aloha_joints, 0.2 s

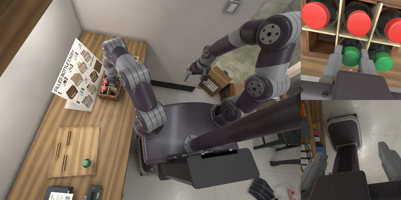R joints -13 7 19 128 0 26 13, 326 -126 334, 0 0 -100, 0 -100 0, 94. L joints 23 56 31 70 0 24 52, 458 362 109, 0 0 -100, 97 -25 0, 31. Torso joints 878. Base. Camera -103 275 1019, 40 -16 -90, -13 -98 12
[0.410, 0.969, 0.539, 1.214, 0.001, 0.422, 0.912, 0.33, -0.230, 0.127, 0.335, 2.227, -0.002, 0.452, 0.232, 1.00, 0.878, 0.000, 0.000, 0.000]

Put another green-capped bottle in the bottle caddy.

[0.409, 0.970, 0.539, 1.214, 0.001, 0.423, 0.912, 0.45, -0.230, 0.128, 0.335, 2.226, -0.002, 0.453, 0.231, 1.00, 0.878, 0.000, 0.000, 0.000]
